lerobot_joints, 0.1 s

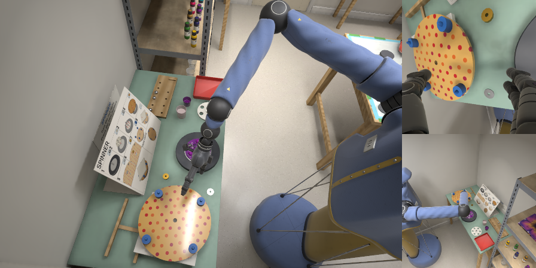R joints 100 17 -114 105 -37 2 -88, 715 194 110, 5 50 -86, -7 -86 -50, 149, tips 0 -87 177, 15 84 178, -15 84 178. Torso joints 704. Base. Camera 599 550 1114, 14 -50 -85, -93 -37 6
{"j1.pos": 99.6, "j2.pos": 17.4, "j3.pos": -114.4, "j4.pos": 104.6, "j5.pos": -36.9, "j6.pos": 2.0, "j7.pos": -87.6, "grip.pos": 98, "thumb_x.pos": 0.0, "thumb_y.pos": -87.0, "thumb_z.pos": 176.6, "index_x.pos": 15.2, "index_y.pos": 84.1, "index_z.pos": 178.3, "middle_x.pos": -15.2, "middle_y.pos": 84.1, "middle_z.pos": 178.3, "t1.pos": 704.4, "forward.pos": 0.0, "left.pos": 0.0, "turn_left.pos": 0.0}

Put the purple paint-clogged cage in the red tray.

{"j1.pos": 104.3, "j2.pos": 17.2, "j3.pos": -116.2, "j4.pos": 104.1, "j5.pos": -43.3, "j6.pos": 6.9, "j7.pos": -86.5, "grip.pos": 94, "thumb_x.pos": 0.0, "thumb_y.pos": -83.0, "thumb_z.pos": 178.6, "index_x.pos": 15.2, "index_y.pos": 82.1, "index_z.pos": 179.3, "middle_x.pos": -15.2, "middle_y.pos": 82.1, "middle_z.pos": 179.3, "t1.pos": 704.4, "forward.pos": 0.0, "left.pos": 0.0, "turn_left.pos": 0.0}
